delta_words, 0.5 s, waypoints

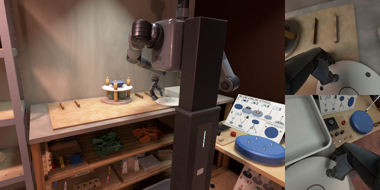R 348 392 1375, -47 82 33, 74 57 -37, 34, tips 17 23 123, 26 72 125, 6 74 126, -15 71 121. L 150 389 1474, 57 80 -19, 72 -59 -36, 40, tips 17 -22 124, 26 -75 125, 6 -82 128, -15 -71 121. Base. Camera 1240, 1 25 97, 100 -2 0

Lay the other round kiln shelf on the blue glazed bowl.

R left 10 up 21 away 7 tipaway 1 ccw 2 tipleft 1 close 17t500500501i499493498m500484495r500496499 L right 5 up 20 near 7 ccw 2 tipright 1 close 18t500500500i499507498m500528490r500500501 B500500500
